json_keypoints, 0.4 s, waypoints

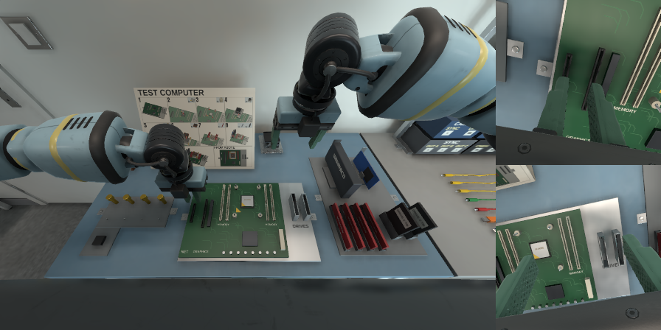R 486 -113 244, 18 1 -98, 2 -100 -1, 86. L 419 162 88, 0 0 -100, 0 -100 0, 21. Base. Head 0 50. Camera 180 0 526, 64 0 -77, 0 -100 0
{"right": {"points": [465.0, -114.2, 362.4, 485.0, -60.1, 244.5, 487.4, -166.1, 244.0]}, "left": {"points": [419.3, 162.8, 207.6, 419.2, 141.9, 87.7, 419.2, 182.6, 87.5]}, "base": [0.0, 0.0, 0.000], "head": [0.000, 0.874]}

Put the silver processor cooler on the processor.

{"right": {"points": [574.4, -107.3, 273.8, 613.6, -52.1, 161.5, 618.5, -158.0, 161.2]}, "left": {"points": [445.5, 285.3, 198.3, 445.5, 264.2, 78.5, 445.5, 304.4, 78.2]}, "base": [-0.1, -0.1, 0.000], "head": [0.002, 0.874]}
